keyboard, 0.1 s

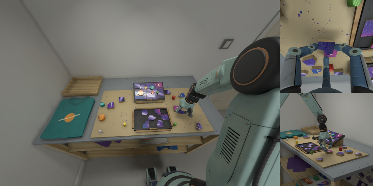R 317 613 389, 0 99 15, -82 -8 57, 45, tips 0 -33 146, 26 16 146, -24 13 146. Base. Camera 678, 0 74 68, 100 0 0

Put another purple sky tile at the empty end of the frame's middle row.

> a26 s4 k1 e7 x15
